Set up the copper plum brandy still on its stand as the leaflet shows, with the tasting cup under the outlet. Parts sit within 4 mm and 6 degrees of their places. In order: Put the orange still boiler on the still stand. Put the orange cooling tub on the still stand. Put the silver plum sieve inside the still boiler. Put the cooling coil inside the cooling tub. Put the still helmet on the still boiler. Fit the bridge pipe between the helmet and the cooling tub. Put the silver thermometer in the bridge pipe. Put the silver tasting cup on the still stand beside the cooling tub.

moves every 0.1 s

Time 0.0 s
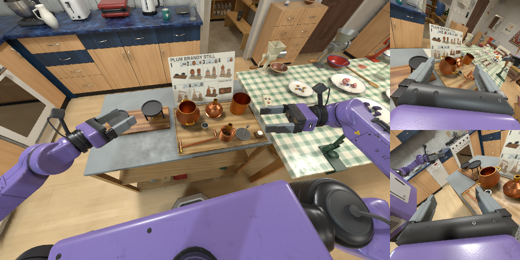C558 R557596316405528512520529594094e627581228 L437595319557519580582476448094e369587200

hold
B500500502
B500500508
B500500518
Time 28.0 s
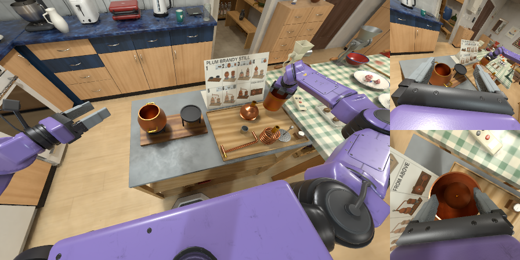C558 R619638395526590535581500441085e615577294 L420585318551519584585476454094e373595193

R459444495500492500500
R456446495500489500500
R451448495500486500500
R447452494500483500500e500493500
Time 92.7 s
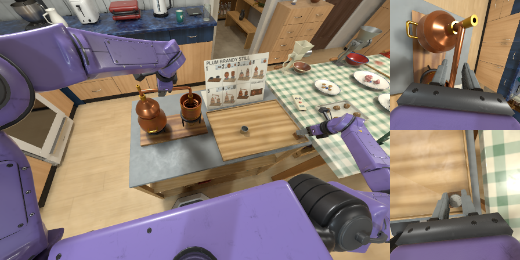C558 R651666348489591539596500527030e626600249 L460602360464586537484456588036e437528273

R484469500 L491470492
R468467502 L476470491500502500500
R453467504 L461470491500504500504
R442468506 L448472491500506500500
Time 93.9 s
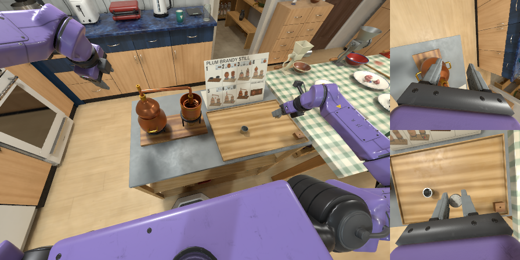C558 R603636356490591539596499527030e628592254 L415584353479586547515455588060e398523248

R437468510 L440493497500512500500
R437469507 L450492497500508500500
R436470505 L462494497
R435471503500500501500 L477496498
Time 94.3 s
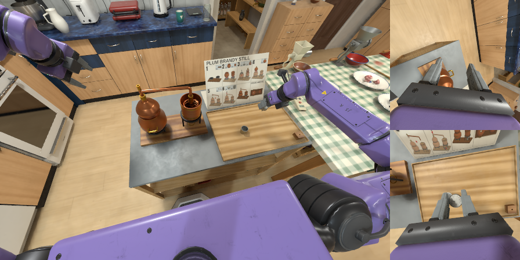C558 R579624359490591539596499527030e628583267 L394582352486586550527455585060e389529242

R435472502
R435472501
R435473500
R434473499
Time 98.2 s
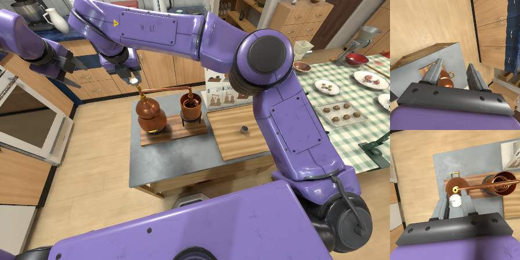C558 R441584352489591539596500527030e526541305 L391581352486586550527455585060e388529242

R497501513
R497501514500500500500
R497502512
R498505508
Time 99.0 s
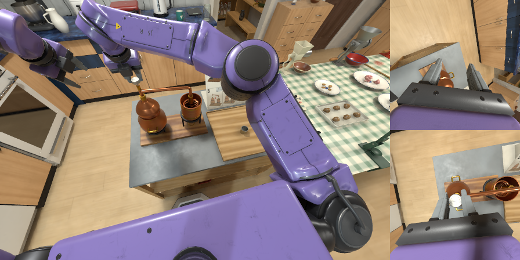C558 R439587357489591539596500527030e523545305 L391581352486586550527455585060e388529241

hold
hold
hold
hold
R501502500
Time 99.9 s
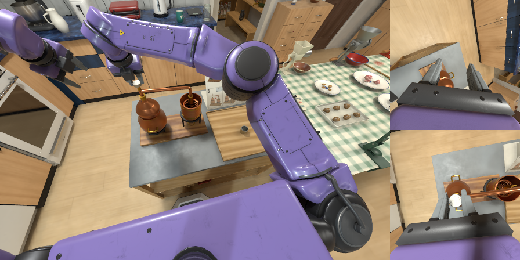C558 R439590357489591539596500527030e524546306 L391581352486586550527455585060e388529241

R500503500500500500520
hold
hold
hold
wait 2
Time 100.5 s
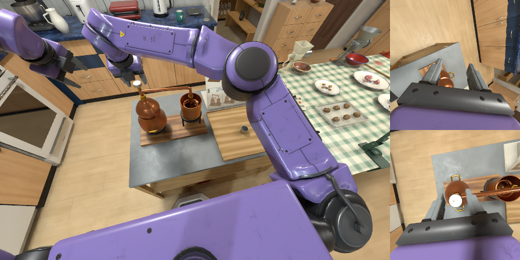C558 R439591357489591539596500527050e524546306 L391581352486586550527455585060e388529241

R500499500500500500460
R500499500500500500460
R500500500500500500460
R500500500500500500490
R500500499500500500490
R499500499500500500490
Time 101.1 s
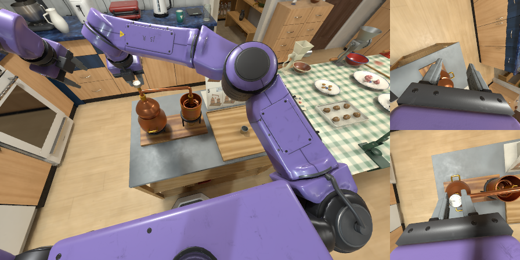C558 R439590357489591539596500527030e524546306 L391581352486586550527455585060e388529241

hold
R499500499
R500500499500500500520
hold
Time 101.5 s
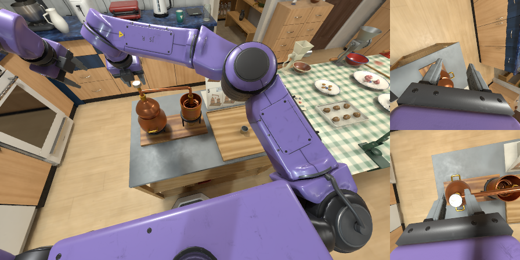C558 R439591357489591539596500527050e523546306 L391581352486586550527455585060e388529241

hold
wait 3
R501489498
R504479495
R511473492500501500500
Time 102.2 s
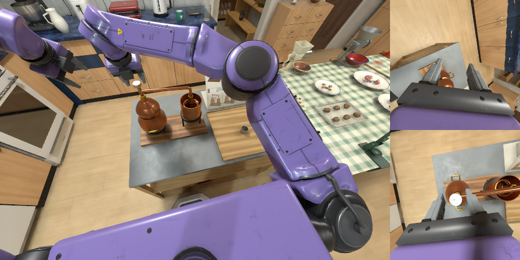C558 R439589356489591539596500527050e524545305 L391581352486586550527455585060e388529241

R522477489501503499500
R537489487504507498500
R551502487506510497500
R561516489508514496500
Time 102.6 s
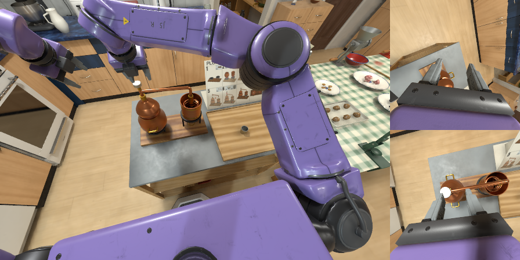C558 R450583352493590543598498521050e534538306 L391581352486586550527455585060e388529242

R565525490509516495503
R566532492510517495500
R565536493511518495500
R564539494511519494500
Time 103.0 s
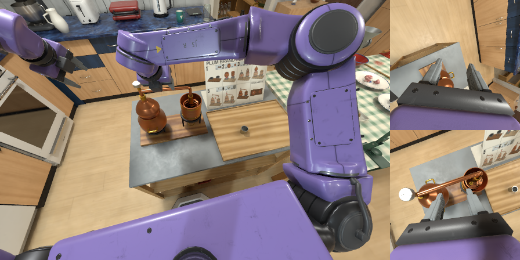C558 R471592350506584554600492502053e550534307 L391581352486586550527455585060e388529242

R563540494511520494503
R562541495512520494500
R562542495512521494500
R561541496513521493500
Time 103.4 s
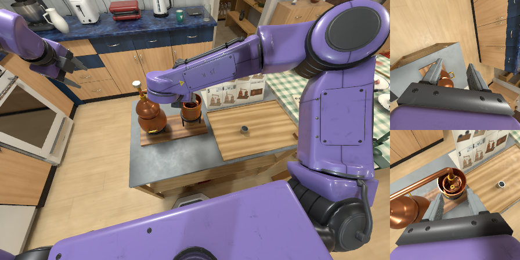C558 R491605348524575561597487478056e556533307 L391581352486586550527455585060e388529241

R560541496512521493504
R559541496513521494500
R558541496513521494500
R558541496513521494500
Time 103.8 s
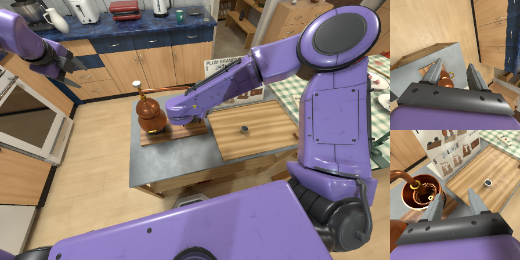C558 R509617348541565563589486457060e556535309 L391581352486586550527455585060e388529241

R557541496513521494500
R557542496513521494500
R557542496513521494500
R557543496512521494500
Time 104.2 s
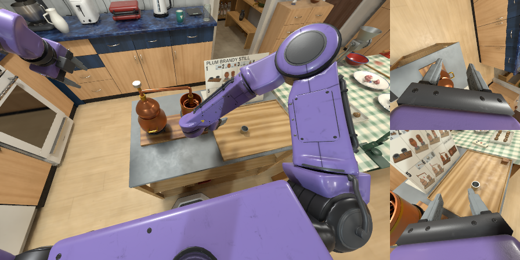C558 R530633346562551559573490432060e553543313 L391581352486586550527455585060e388529241

R557543497512520494500
R557544497512519494500e495538515
R555545498511517495500
R549545500509514496500
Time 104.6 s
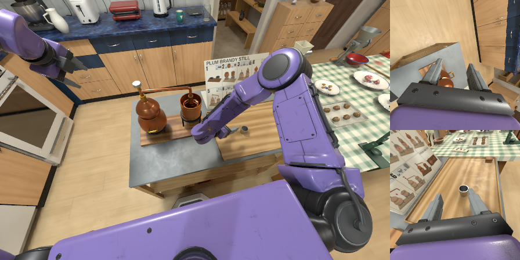C558 R549648346578539550555496417060e551555319 L391581352486586550527455585060e388529241

R541543501506510497500
R529536503
R518528503
R509517502
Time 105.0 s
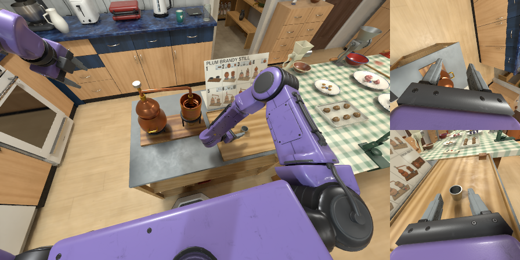C558 R561661347583534544547500412060e553567321 L391581352486586550527455585060e387529241

hold
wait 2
R500500500
hold
R503503502
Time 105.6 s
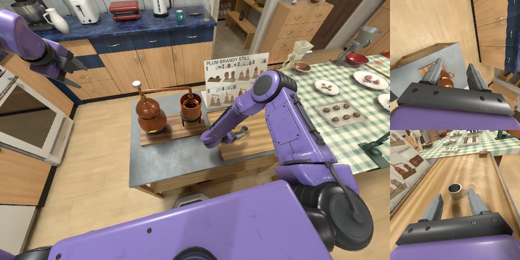C558 R562663347583534544547500412060e554569322 L391581352486586550527455585060e388529241

R509509505
R517515509
R523518513
R525517514
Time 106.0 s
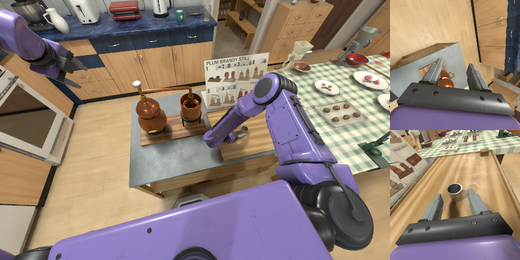C558 R566667350583534544547500412060e556572322 L391581352486586550527455585060e388529242

R524513513
R519509509
R511504505501500501500
hold
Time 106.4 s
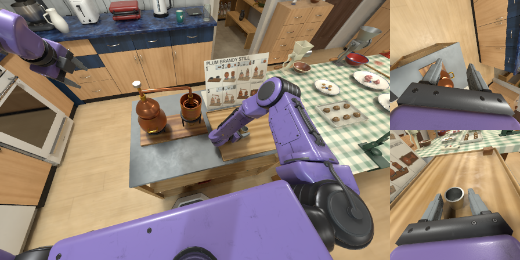C558 R573671353583534544547500412060e560575322 L391581352486586550527455585060e388529241

hold
R500500500500500500500
hold
R500500500500500500460
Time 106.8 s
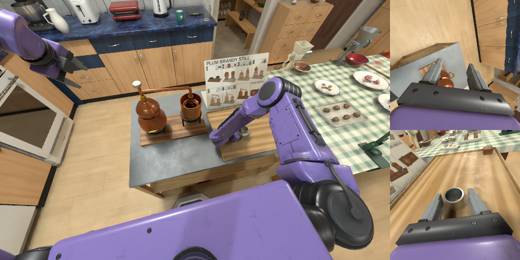C558 R573671353583534544547500412055e560575322 L391581352486586550527455585060e388529241

R500500500500500500460
R500500500500500500460
hold
R500498500
R499490500
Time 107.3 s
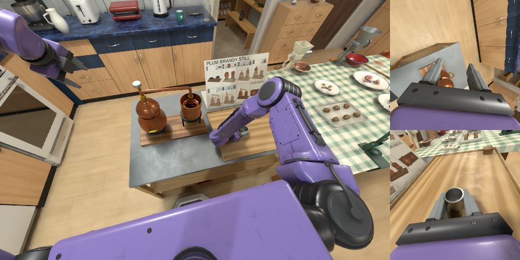C558 R573671353583534544547500412039e560575322 L391581352486586550527455585060e388529241

R496481500500499500500
R486473501500494500500
R475471502500489500500
R463474503500483499500
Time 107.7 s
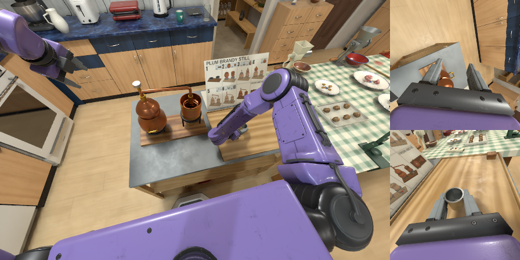C558 R568662354579535551554500416039e560568322 L391581352486586550527455585060e387529241

R454480503500479499500e472478496
R450487504500477499500e469484496
R449491504500477500500
R451495504500477500500
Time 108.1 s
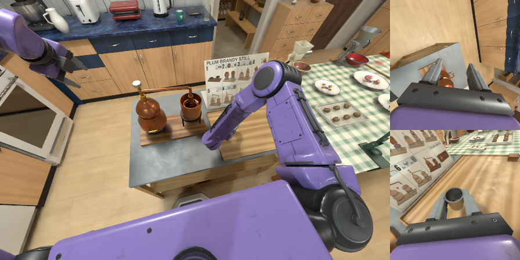C558 R551657355563534569574500433039e551561320 L391581352486586550527455585060e388529241

R452498504500476500500
R453500504500476500500
R454501503500476500500
R455502503500476500500
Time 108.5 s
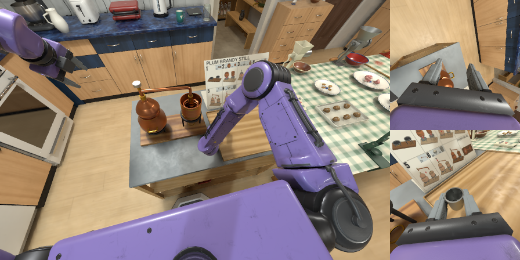C558 R536657356542534584589500455039e543560319 L391581352486586550527455585060e388529241

R456503503500476500500
R457504502500476500500
R457504501500476500500
R458505501500476500500e485500496
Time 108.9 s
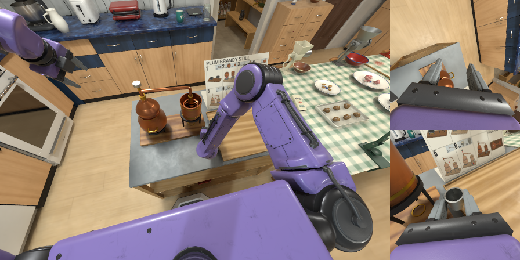C558 R521658357518534592598500481039e538560317 L391581352486586550527455585060e388529241

R458506501500476500500e485501496
R458507501500476500500e486502496
R458508500500477500500
R459509500500478500500
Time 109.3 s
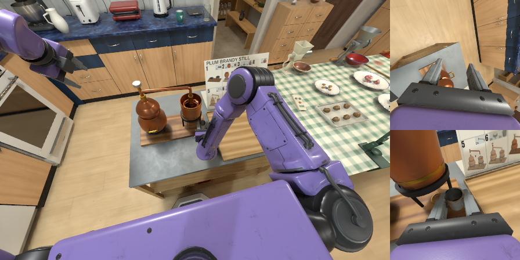C558 R507661357492534594600499509039e533561316 L391581352486586550527455585060e388529241

R460510499500481500500
R465510499499487500500
R471509499
R482506499
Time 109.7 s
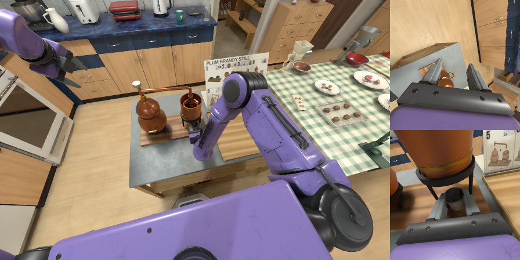C558 R495664357479535591597499523039e530565316 L391581352486586550527455585060e388529241

hold
hold
hold
hold
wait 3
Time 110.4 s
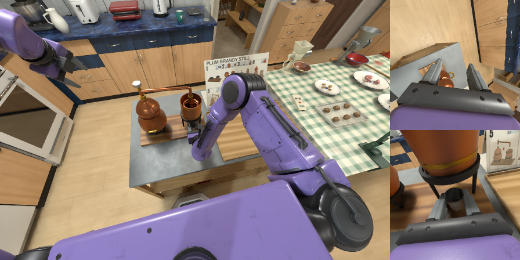C558 R494665357479535591597499523039e530565316 L391581352486586550527455585060e388529241

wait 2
R498499508501499501500
R496499517
R495499524501499501500e504503502
R495500525
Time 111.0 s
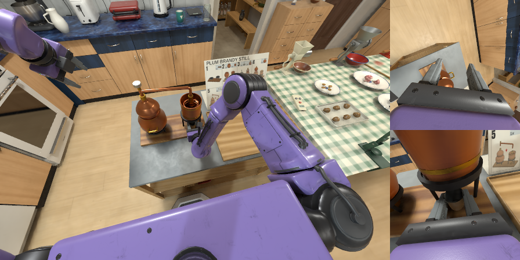C558 R493665360478534591597500524039e531566316 L391581352486586550527455585060e388529242

R495501525
R495502522
R496505516
R498508508
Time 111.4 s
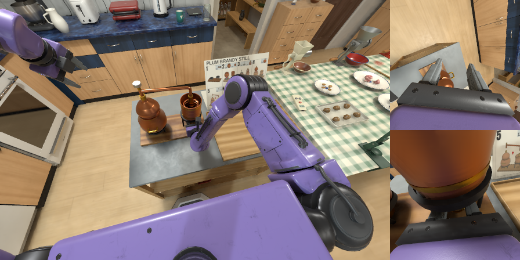C558 R491665369477534591597500524039e532568317 L391581352486586550527455585060e388529241

R500507502
R500504500500500500510
R500501500500500500508
hold
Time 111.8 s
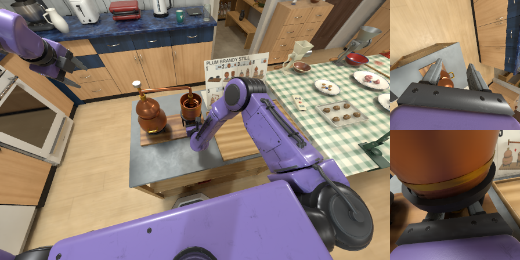C558 R491667369477534591597500524047e532570317 L391581352486586550527455585060e388529242

hold
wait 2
R502496493
R503493486
R505493479
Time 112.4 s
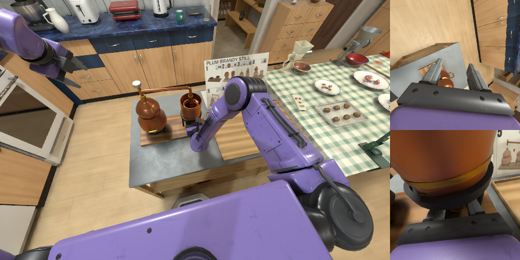C558 R492666367477534591597500524047e532569317 L391581352486586550527455585060e388529241

R506495476
R506498474
R507498473500500500503e489496495
R508494469e487490493
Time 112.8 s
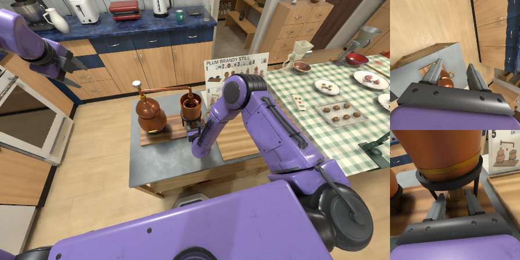C558 R493665359477534591597500524049e530566316 L391581352486586550527455585060e388529241

R511488464500499500515
R514480462500496500500
R517475463500493500506
R516476470500492500500
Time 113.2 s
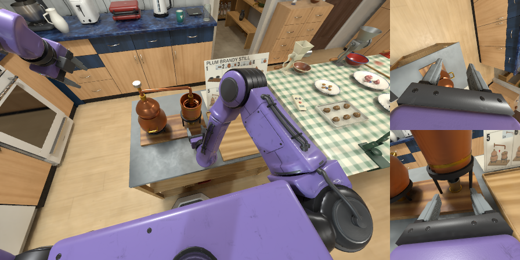C558 R497661348475534590596500527070e528560313 L391581352486586550527455585060e388529241

R513481477500494500500e502481495
R508488487e505490499
R504494494
R501498498501499500500
